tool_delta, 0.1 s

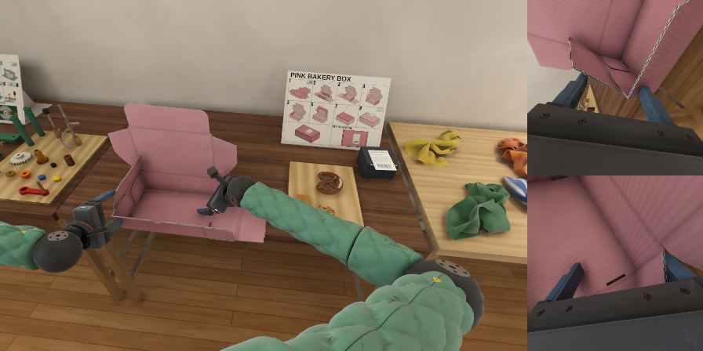R -156 714 657, -56 66 50, 43 -28 86, 109. L -407 640 533, 9 39 92, 8 91 -40, 84. Base. Camera 1528, 2 68 73, 100 -3 0

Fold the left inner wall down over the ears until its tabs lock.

R492496507498498497501 L513501502506499516499 B500500500
